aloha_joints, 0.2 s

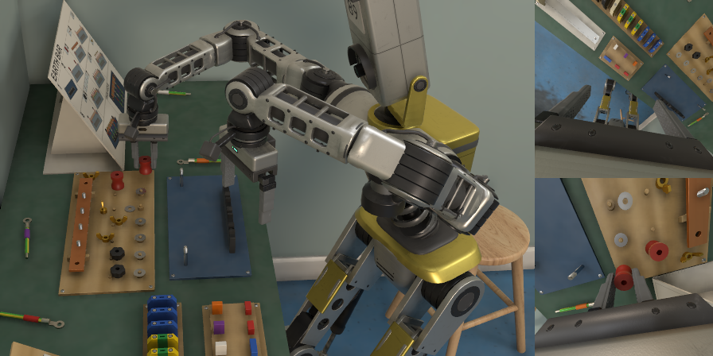R joints 99 90 -103 104 -91 86 -47, 354 -474 54, 0 0 -100, 87 -50 1, 29. L joints 132 19 -101 85 -51 97 -115, 401 46 311, 0 0 -100, 0 -100 0, 110. Torso joints 337. Base. Camera 999 986 1152, -46 -67 -58, -84 54 4
[2.299, 0.323, -1.760, 1.488, -0.892, 1.690, -2.001, 1.00, 1.720, 1.577, -1.790, 1.809, -1.594, 1.499, -0.815, 0.26, 0.337, 0.000, 0.000, 0.000]

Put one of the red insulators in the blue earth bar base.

[2.299, 0.324, -1.760, 1.489, -0.892, 1.690, -2.001, 1.00, 1.754, 1.663, -1.727, 2.003, -1.580, 1.600, -0.706, 0.21, 0.337, 0.000, 0.000, 0.000]
